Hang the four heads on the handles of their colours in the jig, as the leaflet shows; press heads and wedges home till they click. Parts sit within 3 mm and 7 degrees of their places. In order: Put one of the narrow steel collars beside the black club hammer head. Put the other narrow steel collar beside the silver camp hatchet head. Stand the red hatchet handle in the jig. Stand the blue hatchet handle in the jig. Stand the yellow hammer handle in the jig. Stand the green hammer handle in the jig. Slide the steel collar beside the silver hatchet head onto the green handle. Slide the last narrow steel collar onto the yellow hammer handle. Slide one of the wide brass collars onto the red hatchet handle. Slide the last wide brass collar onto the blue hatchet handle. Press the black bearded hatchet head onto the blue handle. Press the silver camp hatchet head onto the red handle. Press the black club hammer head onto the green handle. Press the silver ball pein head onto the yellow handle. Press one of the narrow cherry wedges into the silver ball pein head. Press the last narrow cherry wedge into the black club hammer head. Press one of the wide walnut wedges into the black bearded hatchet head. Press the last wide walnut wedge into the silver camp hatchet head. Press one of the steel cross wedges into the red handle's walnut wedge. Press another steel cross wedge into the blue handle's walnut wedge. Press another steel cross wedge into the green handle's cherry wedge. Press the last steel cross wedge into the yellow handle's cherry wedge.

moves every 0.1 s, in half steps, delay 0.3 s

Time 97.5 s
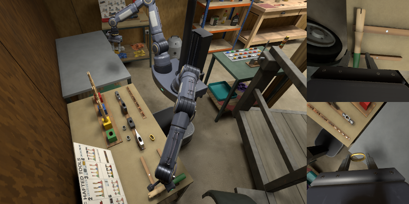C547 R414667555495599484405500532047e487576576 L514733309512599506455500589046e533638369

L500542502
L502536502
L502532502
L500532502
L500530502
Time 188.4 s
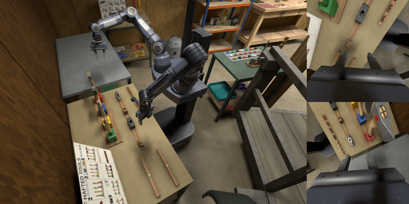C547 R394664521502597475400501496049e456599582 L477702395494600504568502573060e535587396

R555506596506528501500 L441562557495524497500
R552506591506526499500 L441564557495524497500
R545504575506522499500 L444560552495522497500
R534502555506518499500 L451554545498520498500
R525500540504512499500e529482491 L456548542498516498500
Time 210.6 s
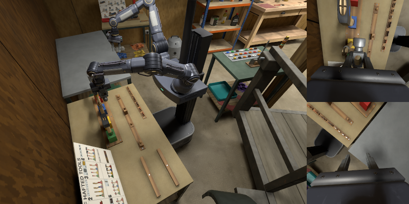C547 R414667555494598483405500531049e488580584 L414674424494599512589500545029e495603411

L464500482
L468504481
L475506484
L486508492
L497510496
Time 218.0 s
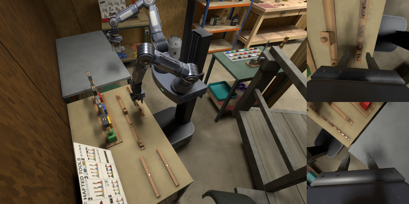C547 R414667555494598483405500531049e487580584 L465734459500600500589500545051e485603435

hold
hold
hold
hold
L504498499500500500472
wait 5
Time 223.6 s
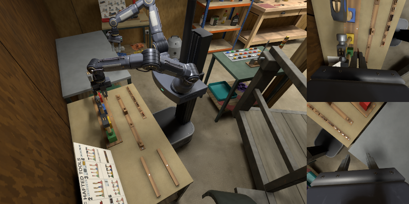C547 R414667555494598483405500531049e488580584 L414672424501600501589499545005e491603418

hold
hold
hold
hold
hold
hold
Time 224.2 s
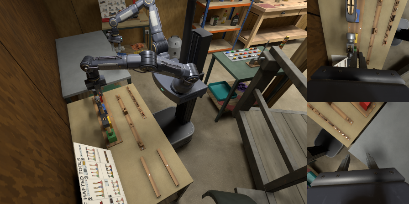C547 R414667555494598483405500531049e488580584 L410668421501600500589499545005e488605420

L491498493
L480500487
L471504487
L471506487498500500500
L484510491
L497514494
L501514496
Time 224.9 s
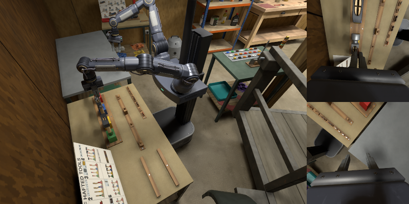C547 R414667555494598483405500531049e488580584 L404669419501600500589499545005e482613424

L502512498
L504510499
L504508499
L504504499
hold
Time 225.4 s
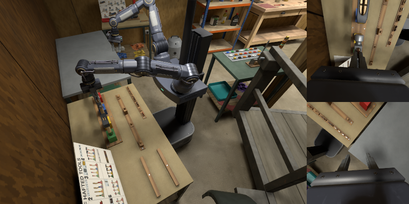C547 R414667555494598483405500531049e488580584 L403673418501600499589500545005e481615424

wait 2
L504500499
L504504499
L504508497
L504510497
L504510499
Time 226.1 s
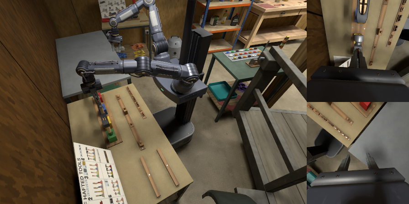C547 R414667555494598483405500531049e488580584 L403674418501600499589500545005e482615423

L502510500
L502510500
L504510499
L504510499
L504508499
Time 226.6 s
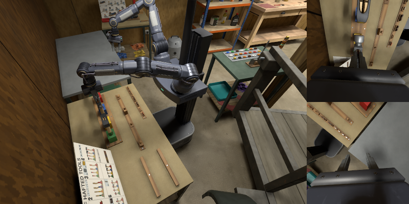C547 R414667555494598483405500531049e488580584 L403677418501600500589500545005e481616423

L504512499
L504518499
L504522497
L504526497
L504528499
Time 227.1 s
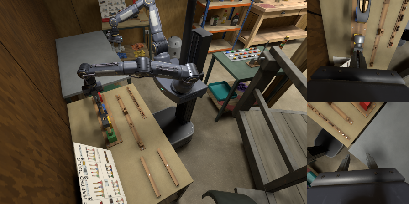C547 R414667555494598483405500531049e487580584 L403678418500600499589500545005e482616422

L504530499
L504534499
L502500498500500500500
hold
L502500498
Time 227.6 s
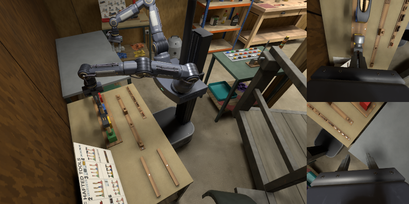C547 R414667555494598483405500531049e487580584 L403679418500600499589501545005e481616422

hold
L504500499500500500500
hold
L504500499500502500518
hold
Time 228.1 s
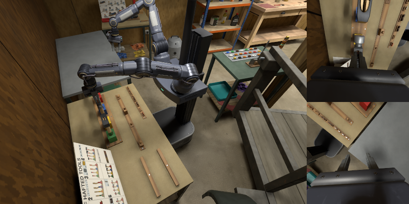C547 R414667555494598483405500531049e488580584 L403679418500600500589500545005e482616422

hold
hold
hold
hold
hold
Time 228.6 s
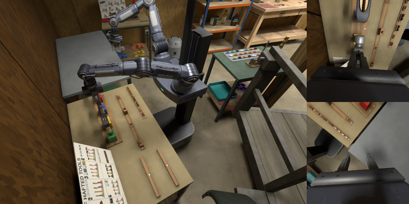C547 R414667555494598483405500531049e488580584 L403679418500600500590500544023e482616422

hold
L504482501
L509466503
L526464510
L548480518
L565516525
L574552528
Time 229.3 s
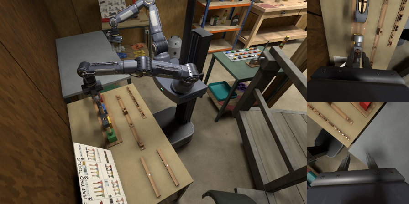C547 R414667555494598483405500531049e488580584 L405674419500600500590500544023e484612422

L574570530
L576572532
L576572530
L576572530
L574570530
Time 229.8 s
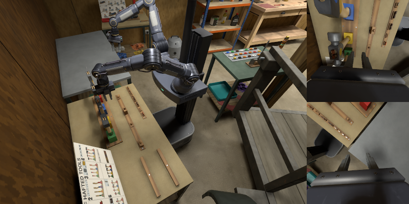C547 R414667555494598483405500531049e487580584 L423687426500600499590500544023e496599415

L576570530
L578572529
L578572529
L574568530
L576570530
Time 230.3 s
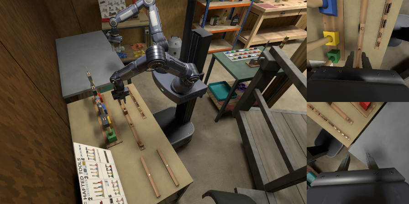C547 R414667555494598483405500531049e487580584 L443706434500600499590500545023e499596414

L576570528
L576570528
L569562525
L560554520
L545540515
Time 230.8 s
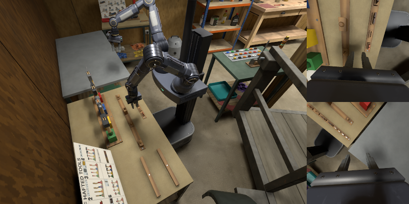C547 R414667555494598483405500531049e487580584 L463725442500600500590500544023e494598421

L530524509
L515512506
L509504503
hold
hold
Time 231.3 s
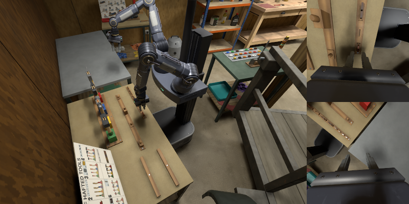C547 R414667555494598483405500531049e487580584 L473735445500600500590500544023e488601431

hold
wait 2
L500514498502498500500
L500530498
L500540500
L502538500
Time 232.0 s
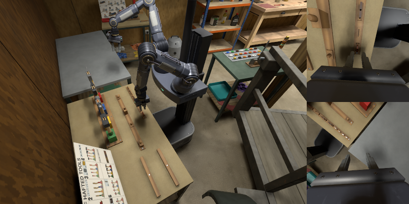C547 R414667555494598483405500531049e487580584 L473735446500600500590500545023e488601431

L502534500
L502528500
L502516498
hold
hold
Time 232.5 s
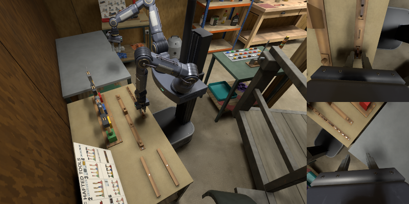C547 R414667555494598483405500531049e487580584 L472746445501600500589499545023e481610435

hold
L504498499500500500477
hold
L502500500
hold
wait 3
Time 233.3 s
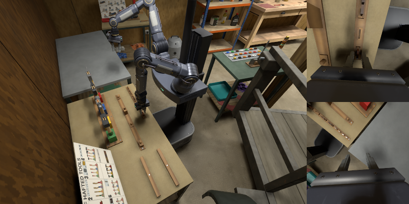C547 R414667555494598483405500531049e487580584 L472746445501600500589499545019e481610435

hold
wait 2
L502482500
L502464500
L497446494
L492434487
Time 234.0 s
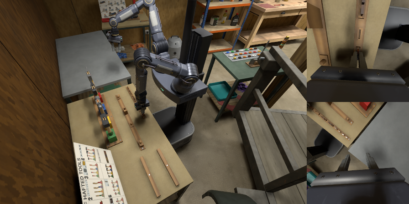C547 R414667555494598483405500531049e487580584 L472745445501600500589499545005e481609435

L477424471
L464422457
L454428445
L449432440
L445436436
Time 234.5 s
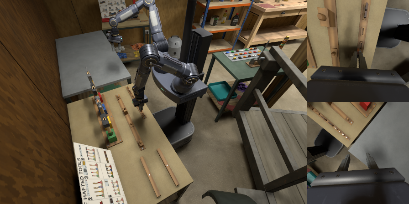C547 R414667555494598483405500531049e487580584 L467728440500600500589499545005e494598420

L445436438
L447436438
L447436438
L447438438
L447436438
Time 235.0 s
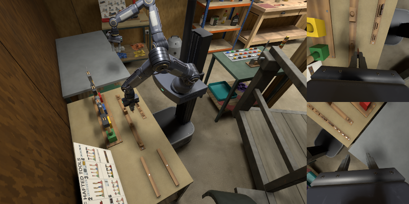C547 R414667555494598483405500531049e487580584 L452710424501600501589499545005e505595408

L447436438
L447436438
L447438440
L447436438
L454444447
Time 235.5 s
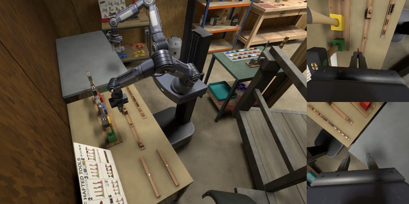C547 R414667555494598483405500531049e487580584 L438693408501600501589499545005e506597404

L460450454
L472466468
L482476477
hold
L499496496
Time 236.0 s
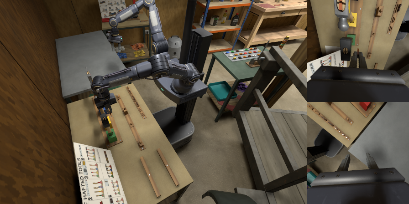C547 R414667555494598483405500531049e488580584 L426680395501600501589499545005e502601404

hold
hold
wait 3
L491500493
L480500487
L473504484500502500500
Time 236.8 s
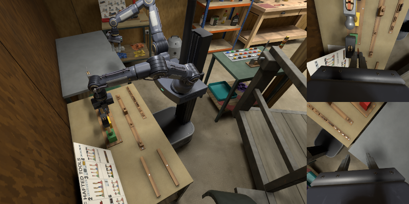C547 R414667555494598483405500531049e488580584 L424678393501600500589499545005e500603404

L473508484
L484512489
L495514495
L502512498
L502512500
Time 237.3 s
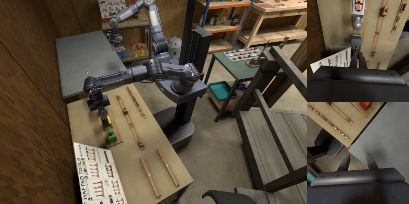C547 R414667555494598483405500531049e488580584 L418680390501600501590499544005e494611405

L502512500
L502510500
hold
L504500499
hold
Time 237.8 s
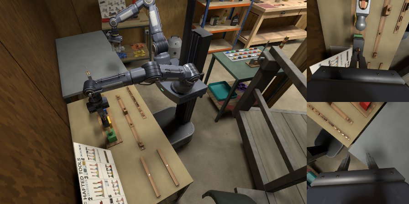C547 R414667555494598483405500531049e488580584 L417683390501600500590499544005e493612405

hold
hold
L502504500
L502508500
L504510499
L504508499
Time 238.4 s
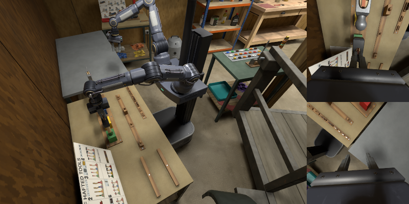C547 R414667555494598483405500531049e488580584 L417684390501600500590499544005e493612405

L502510500
L502510500
L502510500
L504510499
L502510500
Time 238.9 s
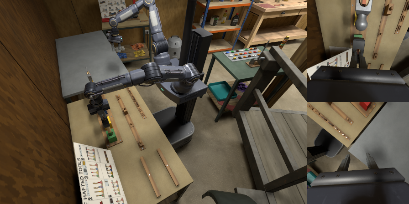C547 R414667555494598483405500531049e488580584 L417687390501600500590499544005e493613405

L502510500
L502516502
L504520501
L504524501
L504526499
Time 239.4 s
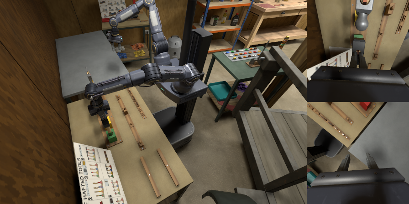C547 R414667555494598483405500531049e487580584 L417688390500600500589500545005e492614404

L504530499500500498500
L504534499
L502500498500500500500
hold
L502500500
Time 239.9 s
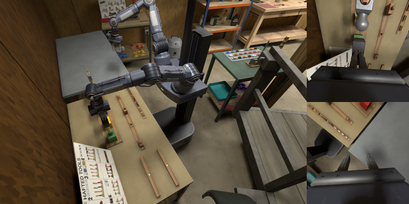C547 R414667555494598483405500531049e487580584 L417689390500600500589500545005e492614405

hold
hold
hold
L504500499500500500518
hold
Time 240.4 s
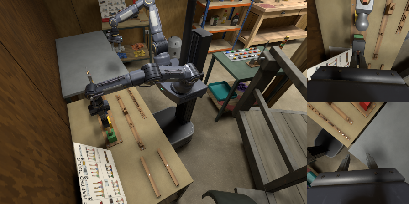C547 R414667555494598483405500531049e488580584 L417689390500600500589500545005e493613405

hold
hold
hold
hold
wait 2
R510510488500496500474 L504482499
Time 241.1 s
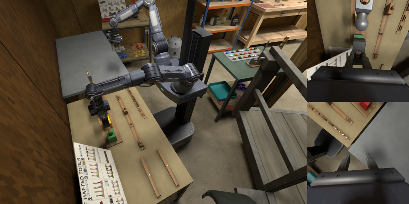C547 R414667555494598483405500531049e488580584 L417689390500600500589500545023e493613404

R518522473502492500500 L506464499
R527532457502488502500 L520444497500496500500
R533542446504486501500 L543440491502490500500
R540550436504484501500 L570450482503484504500
R543556430504480501500 L591470476505478503500
R544558426504480501500 L601482475505476503500
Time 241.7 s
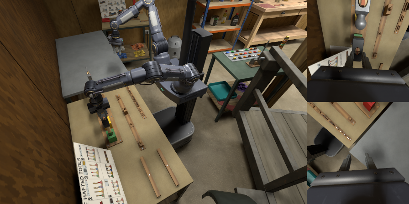C547 R416672550495599484404500526035e486580584 L419682389500600500589500546023e495610405

R546562423504480501500e436534503 L605486472505474503500
R544560426504480501500 L603486474503474504500
R544560428504478499500 L603486474503476504500
R542560428504480499500 L603486474505476505500
R544560426504480501500 L605486472505476505500
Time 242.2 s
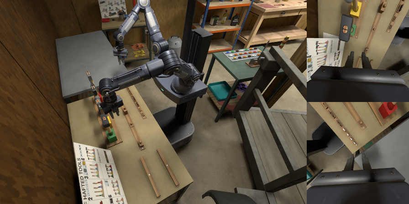C547 R427687531497599488400498509023e475585584 L442674383497600503578501562023e517593399

R544560426504480501500e414548446 L603486474505476503500
R544560426504478501500e414556436 L603486474505474503500
R542562426504478501500e418560425 L605486474505474503500
R544562428504480501500e426560413 L605486474505476503500
R544560428504480501500e435560406 L601488475505476503500
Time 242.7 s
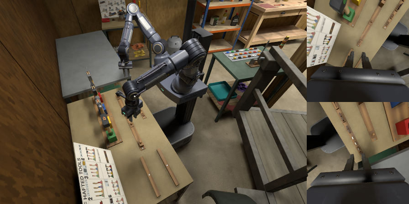C547 R439706509499600492401498488023e448600572 L471670375491599505560502580023e544579402

R542560426504480501500e444562398 L599488475503476504500
R542560426504480501500e454566396 L591488476503478504500
R543558430504480499500 L580488480502480502500
R538552439504482499500 L558492486502486502500
R530544448504484501500 L539494493502492500500
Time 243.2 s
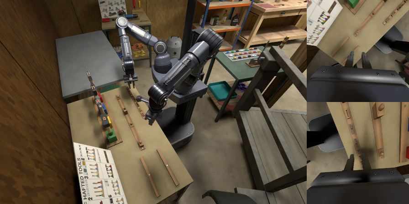C547 R450722489500600496405498469023e432616546 L498667367486599505541501591023e559573412

R524534459502488502500 L520496497502496500500
R517524471500492500500 L508496501500498500500
R508510488 L502498502
R504502497
hold
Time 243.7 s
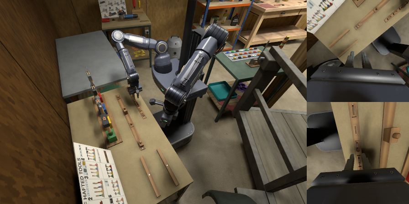C547 R458735474500600500410500456023e429628527 L509666364484599506532499595023e562572415

hold
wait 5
L501498504
R498500502 L501498506
hold
hold
